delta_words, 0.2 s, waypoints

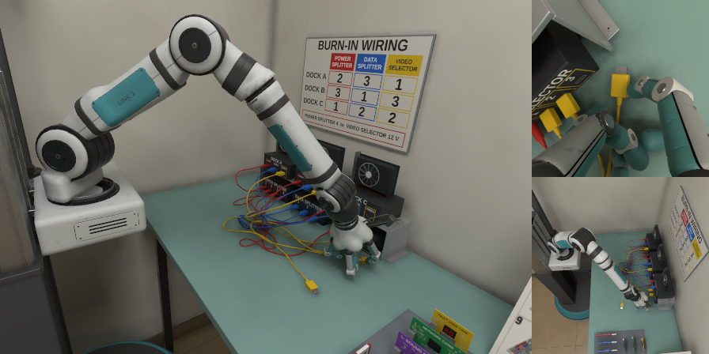R 278 482 686, 43 86 29, -75 52 -42, 39, tips 0 28 100, 24 -8 147, 16 22 108, -16 22 108, -23 -8 146. Base. Camera 1305, 2 36 93, 100 -6 0

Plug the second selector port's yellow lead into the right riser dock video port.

R right 3 up 2 away 5 cw 5 tipleft 1 close 1t500500500i500500500m500500500r500500500l501501500 B500501500
